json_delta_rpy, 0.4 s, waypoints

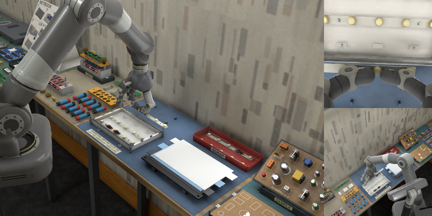R 515 298 73, 0 0 -100, -46 89 0, 7, tips 0 -17 157, 30 106 171, 0 13 160, -30 105 171. Base. Camera 222 -1080 899, 23 83 -50, 97 -25 3

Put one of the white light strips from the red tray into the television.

{"arm": {"position": {"x": -41.8, "y": 33.5, "z": -33.8}, "rotation": {"roll": 0.1, "pitch": 0.5, "yaw": -0.5}, "grip": 0.00, "thumb": {"thumb_x": 0.0, "thumb_y": 1.9, "thumb_z": -1.1}, "index": {"index_x": 0.0, "index_y": -0.1, "index_z": 0.1}, "middle": {"middle_x": 0.0, "middle_y": -3.2, "middle_z": -1.4}, "ring": {"ring_x": 0.0, "ring_y": -0.1, "ring_z": 0.1}}, "base": {"forward": 0.1, "left": 0.0, "turn_left": 0.0}}
